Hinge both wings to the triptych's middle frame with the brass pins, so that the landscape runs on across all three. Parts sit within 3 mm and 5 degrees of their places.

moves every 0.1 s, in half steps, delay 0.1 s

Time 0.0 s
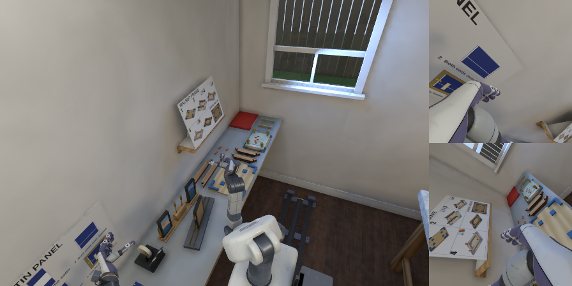C537 R486714495421495561557531576096t515488623i521606624m504606625r487607622l472604602e507792435 L390717383538503592592491462096t515512623i521394624m504394625r487393622l472396602e428782294

hold
R500498500 L500498500
R500490500e500490500 L500490500e500490500
R500480500e500480500 L500480500e500480500
R500470500e501470497 L500470500e502470499
R502462499e501462497 L500462500e500462500
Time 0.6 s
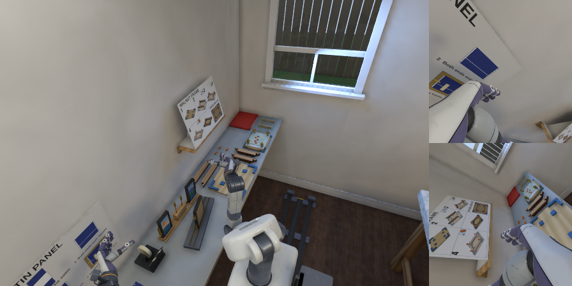C537 R486711495421495561557531576096t515488623i521606624m504606625r487607622l472604602e507788436 L390714383538503592592491462096t515512623i521394624m504394625r487393622l472396602e428779294

R500454500e499454503 L500454500e498454501
R500446500e493446509 L500446500e494450502
R500446500e493448509 L500446500e494450502
R500454500e499454503 L500454500e498454501
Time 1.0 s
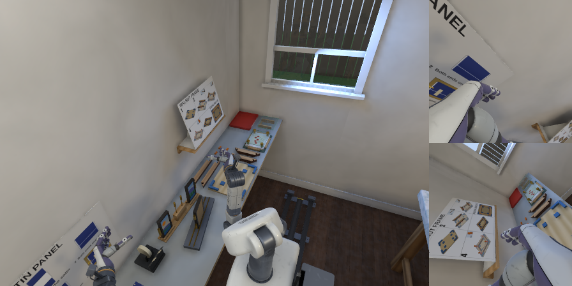C537 R486701495421495561557531576096t515488623i521606624m504606625r487607622l472604602e506777437 L390704383538502592592491462096t515512623i521394624m504394625r487393622l472396602e427769295

R500458500e502458499 L500458500e502458499
R500456500e500456500 L500458500e500456500
R500454500e498454501 L500456500e500456500
R500456500e502456499 L500458500e502456499
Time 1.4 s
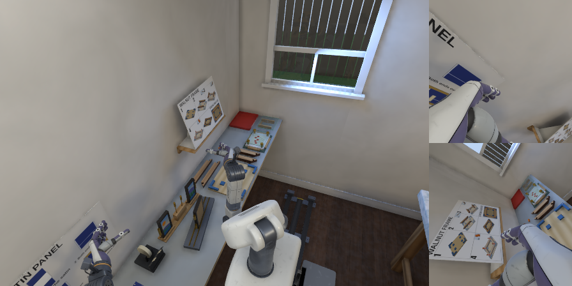C537 R486692495421495561557531576096t515488623i521606624m504606625r487607622l472604602e506768437 L390695383538503592592491462096t515512623i521394624m504394625r487393622l472396602e427760295

R500456500e501456497 L500456500e502456499
R500456500e500456500 L500454500e500456500
R500456500e500456500 L500456500e500456500
R500456500e500456500 L500456500e500456500
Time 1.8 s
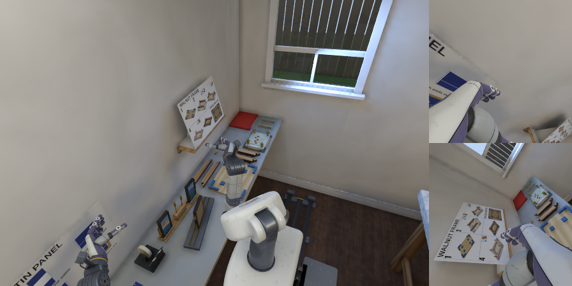C537 R486683495421495561557531576096t515488623i521606624m504606625r487607622l472604602e506759437 L390685383538502592592491462096t515512623i521394624m504394625r487393622l472396602e427750295

R500458500e501458497 L500458500e502458499
R500456500e500458500 L500456500e500456500
R500454500e500454500 L500454500e500456500
R500456500e500456500 L500456500e500456500
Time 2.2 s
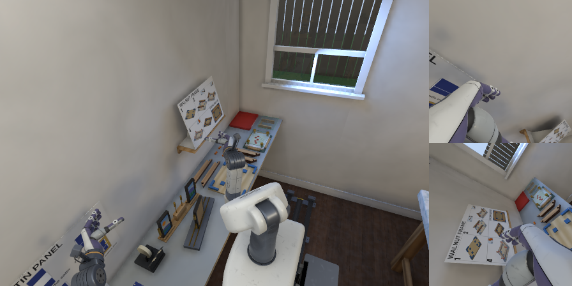C537 R486674495421495561557531576096t515488623i521606624m504606625r487607622l472604602e506750437 L390676383538503592592491462096t515512623i521394624m504394625r487393622l472396602e427741295

R500458500e500458500 L500456500e500456500
R500458500e500458500 L500458500e500458500
R500456500e500456500 L500458500e500458500
R500458500e502458499 L500458500e502458499
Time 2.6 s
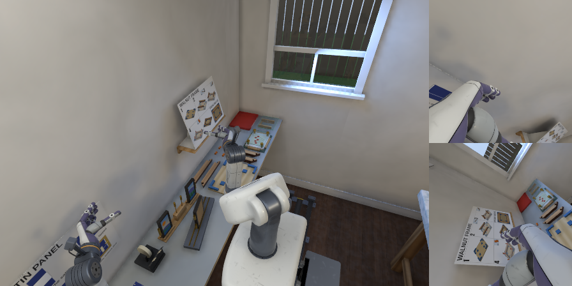C537 R486665495421495561557531576096t515488623i521606624m504606625r487607622l472604602e506741437 L390668383538503592592491462096t515512623i521394624m504394625r487393622l472396602e427732295

R500458500e501458497 L500458500e502458499
R500456500e499456498 L500456500e500456500
R500458500e501458497 L500460500e502458499
R500466500e507466491 L500466500e506462498
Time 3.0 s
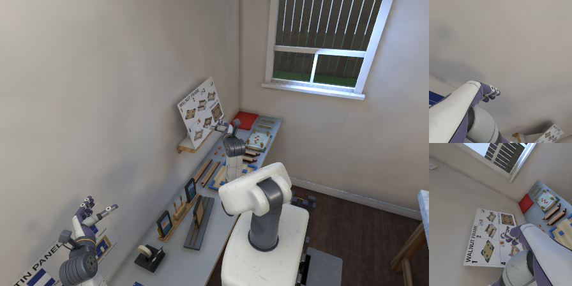C537 R486656495421495561557531576096t515488623i521606624m504606625r487607622l472604602e506732437 L390659383538503592592491462096t515512623i521394624m504394625r487393622l472396602e427724295

R500476500e509476490 L500476500e506472498
R500488500e504488494 L500486500e504484499
hold
hold
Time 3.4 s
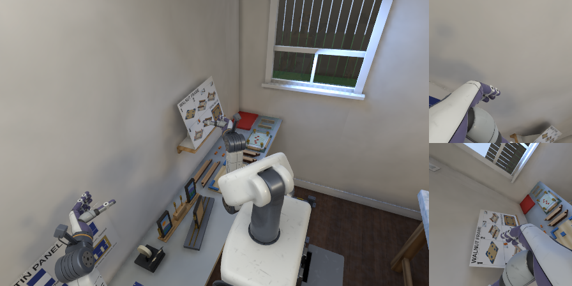C537 R486652495421495561557531577096t515488623i521606624m504606625r487607622l472604602e507729435 L390655383538503592592491462096t515512623i521394624m504394625r487393622l472396602e428720294

hold
hold
hold
hold
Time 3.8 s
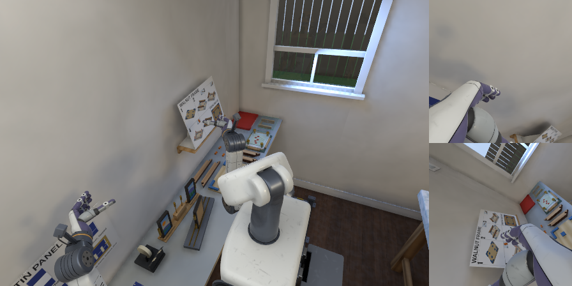C537 R486652495421495561557531576096t515488623i521606624m504606625r487607622l472604602e507729435 L390655383538503592592491462096t515512623i521394624m504394625r487393622l472396602e428720294

B500495497
L500500500 B500486492
B500475486
R506504510 B500465480
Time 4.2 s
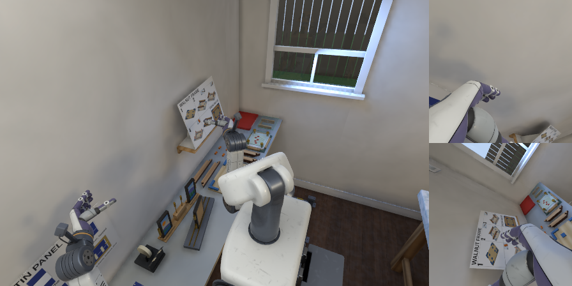C537 R489651497422495562558530576096t515488623i521606624m504606625r487607622l472604602e512729441 L392655387540502592591491461096t515512623i521394624m504394625r487393622l472396602e429720301

B501456474
B503447470
B504441467
B505436464
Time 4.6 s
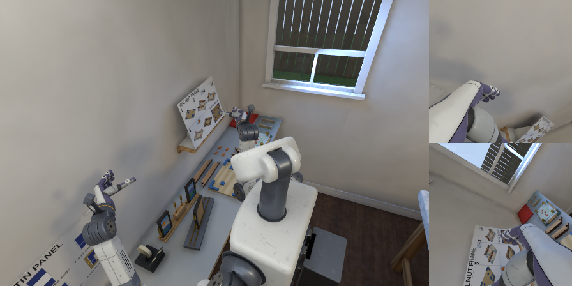C537 R511651519427495568564531571096t515488623i521606624m504606625r487607622l472604602e530729462 L405654417547502588588491453096t515512623i521394624m504394625r487393622l472396602e436720330

B507434462
B509432460
B511432460
B513436462
